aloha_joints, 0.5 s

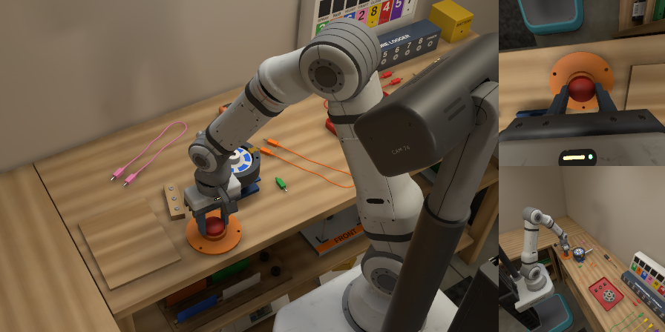R joints -28 19 129 0 32 29, 413 183 887, 0 0 -100, 2 100 0, 45. Torso joints 469. Base. Camera -334 593 1920, 59 -39 -71, -53 -84 2
[-0.480, 0.339, 2.245, -0.003, 0.553, 0.505, 0.41, 0.469, 0.000, 0.000, 0.000]

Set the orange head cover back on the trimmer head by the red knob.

[-0.473, 0.191, 2.184, -0.002, 0.762, 0.497, 0.32, 0.469, 0.000, 0.000, 0.000]
